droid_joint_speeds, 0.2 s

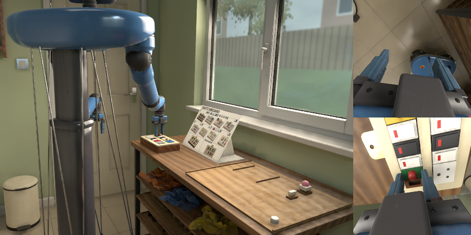R joints -14 47 41 0 -87 144, 669 -65 71, 1 0 -100, -77 64 0, 39. L joints 16 20 87 0 -108 -16, 535 350 76, 0 0 -100, 0 -100 0, 94. Torso joints 681. Base. Camera -1106 -829 548, 92 33 -18, 34 -94 2

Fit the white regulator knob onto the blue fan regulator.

[0.00, -0.06, 0.33, 0.00, -0.27, 0.00, 0.59, 0.00, 0.00, 0.00, 0.00, 0.00, 0.00, 0.00, 0.000, 0.000, 0.000, 0.00]
